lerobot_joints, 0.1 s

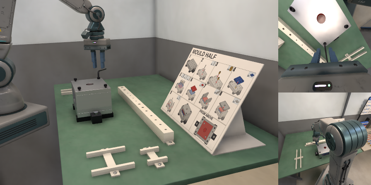R joints 40 9 6 116 -1 55 -47, 392 -232 1040, 1 0 -100, -22 97 0, 28. Torso joints 509. Base. Camera -532 -1006 1263, 82 50 -29, 51 -86 -3
{"j1.pos": 40.3, "j2.pos": 8.5, "j3.pos": 5.8, "j4.pos": 115.8, "j5.pos": -0.9, "j6.pos": 55.4, "j7.pos": -47.1, "grip.pos": 25, "t1.pos": 508.5, "forward.pos": 0.0, "left.pos": 0.0, "turn_left.pos": 0.0}

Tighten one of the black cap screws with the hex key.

{"j1.pos": 40.3, "j2.pos": 10.1, "j3.pos": 6.0, "j4.pos": 117.6, "j5.pos": -1.2, "j6.pos": 52.1, "j7.pos": -49.6, "grip.pos": 25, "t1.pos": 508.5, "forward.pos": 0.0, "left.pos": 0.0, "turn_left.pos": 0.0}
